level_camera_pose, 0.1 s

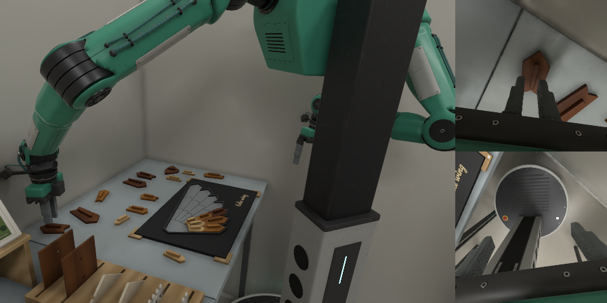R 322 382 995, -13 99 -8, 86 16 48, 110. L -488 510 743, 0 100 0, -3 0 100, 19. Base. Camera 561, 2 34 94, 100 -7 0
R580595499487599492586516548110 L378628436500600500497500600019 B500500500

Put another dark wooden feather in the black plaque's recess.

L378628436500600499498501600019
